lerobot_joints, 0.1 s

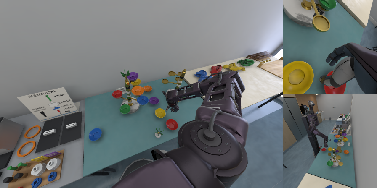R joints 69 80 -119 99 58 -57 148, 303 -454 113, 11 28 -95, -32 -90 -30, 32, tips 13 17 104, 20 62 105, 5 61 105, -8 34 55, -18 33 49. Torso joints 783. Base. Head -36 49. Camera 114 -49 761, 53 -38 -76, -58 -81 0
{"j1.pos": 69.1, "j2.pos": 79.6, "j3.pos": -119.4, "j4.pos": 98.6, "j5.pos": 58.1, "j6.pos": -57.0, "j7.pos": 147.9, "grip.pos": 40, "thumb_x.pos": 12.6, "thumb_y.pos": 16.8, "thumb_z.pos": 104.4, "index_x.pos": 19.9, "index_y.pos": 61.8, "index_z.pos": 105.1, "middle_x.pos": 5.3, "middle_y.pos": 61.2, "middle_z.pos": 104.8, "ring_x.pos": -8.5, "ring_y.pos": 34.1, "ring_z.pos": 55.5, "little_x.pos": -18.5, "little_y.pos": 33.4, "little_z.pos": 49.4, "t1.pos": 783.5, "forward.pos": 0.0, "left.pos": 0.0, "turn_left.pos": 0.0, "pan.pos": -35.5, "tilt.pos": 49.3}

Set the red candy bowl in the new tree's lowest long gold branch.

{"j1.pos": 63.8, "j2.pos": 85.8, "j3.pos": -121.6, "j4.pos": 101.1, "j5.pos": 51.5, "j6.pos": -48.9, "j7.pos": 147.5, "grip.pos": 40, "thumb_x.pos": 12.7, "thumb_y.pos": 16.6, "thumb_z.pos": 104.4, "index_x.pos": 19.9, "index_y.pos": 61.9, "index_z.pos": 105.1, "middle_x.pos": 5.3, "middle_y.pos": 61.3, "middle_z.pos": 104.8, "ring_x.pos": -8.5, "ring_y.pos": 34.0, "ring_z.pos": 55.0, "little_x.pos": -17.6, "little_y.pos": 33.5, "little_z.pos": 48.9, "t1.pos": 783.5, "forward.pos": 0.0, "left.pos": -0.1, "turn_left.pos": 0.0, "pan.pos": -35.4, "tilt.pos": 49.3}
